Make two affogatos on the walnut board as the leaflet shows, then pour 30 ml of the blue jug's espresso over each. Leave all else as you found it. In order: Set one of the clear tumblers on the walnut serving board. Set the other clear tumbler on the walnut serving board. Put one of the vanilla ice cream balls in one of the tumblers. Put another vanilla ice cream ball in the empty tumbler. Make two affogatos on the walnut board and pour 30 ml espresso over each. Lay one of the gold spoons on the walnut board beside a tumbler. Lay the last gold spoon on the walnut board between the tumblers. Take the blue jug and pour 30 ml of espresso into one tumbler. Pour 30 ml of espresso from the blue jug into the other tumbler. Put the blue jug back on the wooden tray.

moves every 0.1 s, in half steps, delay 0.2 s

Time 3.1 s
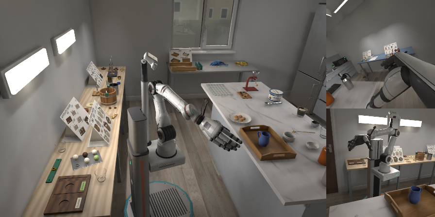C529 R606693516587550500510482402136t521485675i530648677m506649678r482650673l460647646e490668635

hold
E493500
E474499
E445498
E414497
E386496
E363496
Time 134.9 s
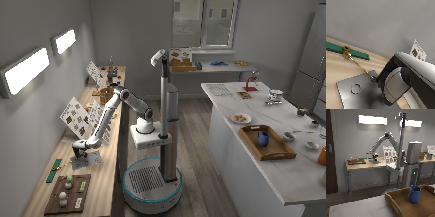C529 R332809601474596513416471546000t530563614i524568677m508562606r486557594l469555584e425681635

R504500500495500493500
R502500502493502491500i500499500
R502498504491500489500
R502498504490500487500
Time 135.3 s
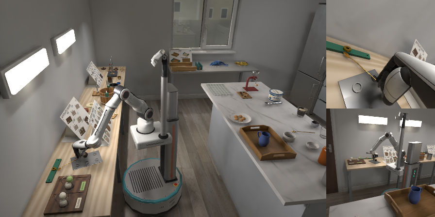C529 R332809600476596512415474546000t530563614i525567677m508562606r486557594l469555584e425681635

R500500504493500489500
R500500502
hold
hold
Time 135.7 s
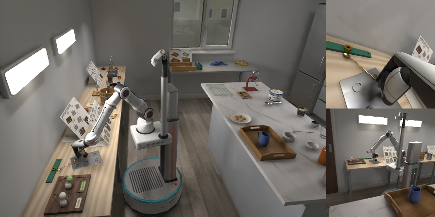C529 R333809600484599506414483548000t530563614i525567676m508562606r486557594l469555584e425679638

hold
R500498502
R500496502
R500494502
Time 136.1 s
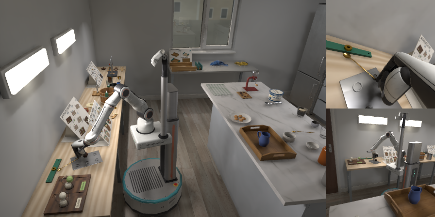C529 R333809600485599506414484548000t530563614i525567676m508562606r486557594l469555584e425679639

R502488502
R500476498i500501500
R493468493498502498500
R477472477497506494500
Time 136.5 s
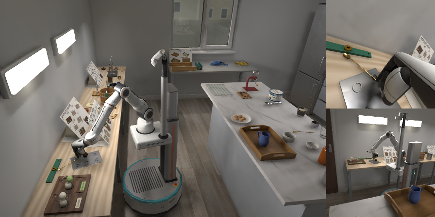C529 R333808600485599506414484548000t530563614i524568677m508562606r486557594l469555584e425678639

R465484462497510492500
R458492451495512491500
R455496449495512489500
R454494449495512489500
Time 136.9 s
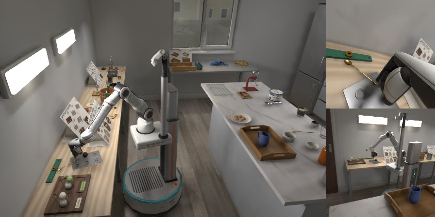C529 R329803595489599505415488552000t530563614i525568677m508562606r486557594l469555584e424680638

R456494453495512491500
R465494462495510495500
R474496471496506497500
R486498486496502499500
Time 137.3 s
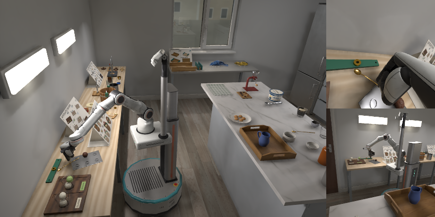C529 R319802583497600502420497560000t530563614i525568677m508562606r486557594l469555584e415691631

hold
R500498502498500500500
hold
hold
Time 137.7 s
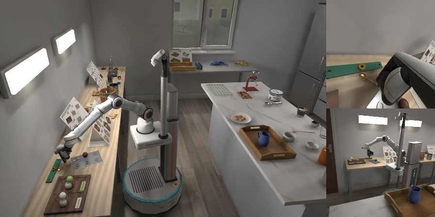C529 R316802579500600500422500563000t530563614i525568677m508562606r486557594l469555584e412696629

R502498502i500498499
Rt500500511i499510503
Rt497489542i496537507
Rt494455560i495556505
Rt493430546i497563497l501500500
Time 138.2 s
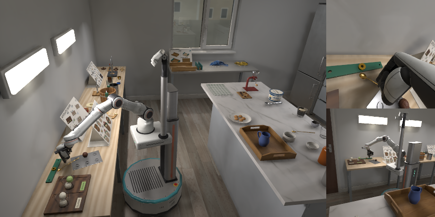C529 R316802579500600500422500563000t530563617i524570677m508562606r486557594l469555584e412696629

Rt496440518i501541494
Rt498466499i502522495
Rt499486497
hold
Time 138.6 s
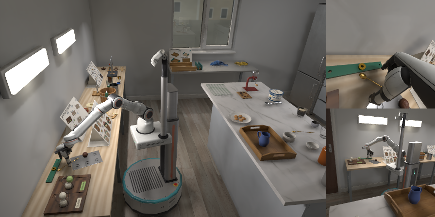C529 R316802579500600500422500563081t522498678i520639679m508562606r486557594l469555584e412696629

hold
Rt500503501i499497501
Rt500509502i499491502
Rt500514501i500488501
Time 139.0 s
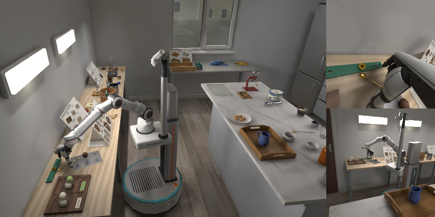C529 R316802579500600500422500563099t521484675i522648677m508562606r486557594l469555584e412696629

Rt500513500i500489500
Rt500510499i500490499
Rt500510500i500488500
Rt500513500i500487500
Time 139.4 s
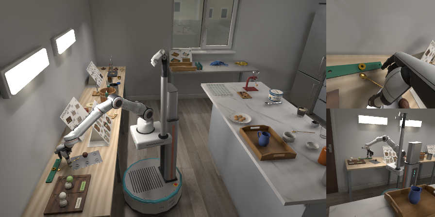C529 R316802579500600500422500563076t521500677i521633678m508562606r486557594l469555584e412696629

Rt500513500i500487500
Rt500511500i500488494
Rt500509497i500488487
Rt500509490i502488480
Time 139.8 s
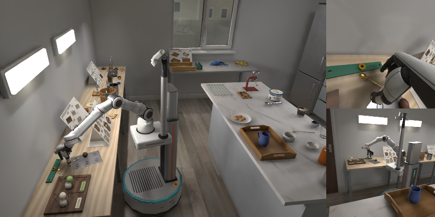C529 R316802579500600500422500563052t521515676i521616678m508562606r486557594l469555584e412696629

Rt501510482i502489485
Rt501505488i502490493
Rt501504491i502490499
Rt501508494i501488500
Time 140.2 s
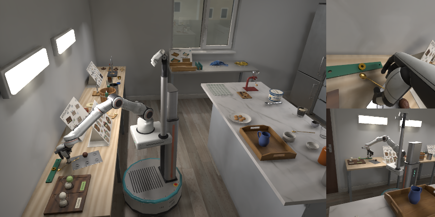C529 R316802579500600500422500563030t522529662i523599657m508562606r486557594l469555584e412696629

Rt502511495i501493500
Rt501509498i500495500
Rt501506499i500496500
Rt500508500
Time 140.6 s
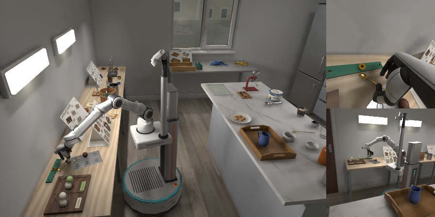C529 R316802579500600500422500563015t524538655i525588657m509561605r486557594l469555584e412696629

Rt500499499i500497499
Rt501505497i502491496m500501497r500500497l501501498
Rt500502500i500499500m500501500r500500499l501501500
Rt500505501
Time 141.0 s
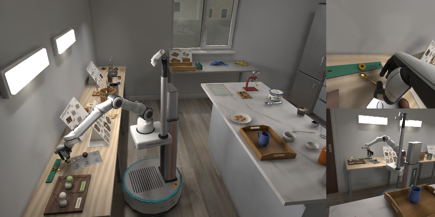C529 R316802579500600500422500563008t524543654i525584657m509561605r486557594l469555584e412696629

Rt500500501i499502501m500500502r500500501
Rt501506498i501494497m500500498r500500498l500500498
Rt500502500i500501500m499500500r500500501l500500501
Rr500500501
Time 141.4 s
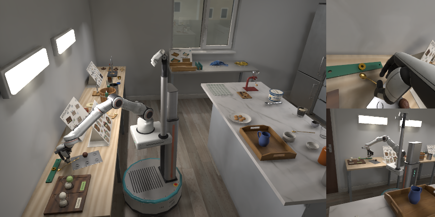C529 R316802579500600500422500563004t525547654i526583656m509562605r486557593l470556584e412696629

Ri500504501
Rl501500500
hold
hold
R503518506500498500500
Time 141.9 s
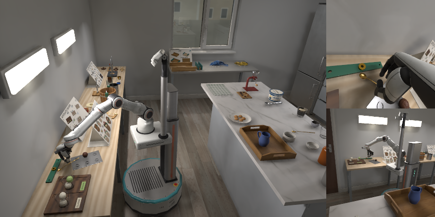C529 R316802579500600500422500563002t525549654i526584656m508562605r486557594l470556585e412696629

R503538510500496500500
R503546510
R501538508500498500500
R503534506
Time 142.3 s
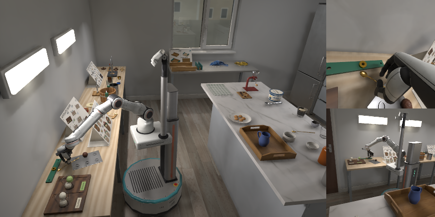C529 R316808580500600500421500561002t525549654i526584656m508562605r486557594l470556585e412696628

R502530504
R500514502
R500502502
hold
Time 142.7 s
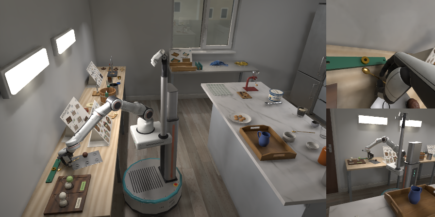C529 R316815580500600500421500561002t525549654i526584656m508562605r486557594l470556585e410699627

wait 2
R502500504
hold
R500500502
R500500502
hold
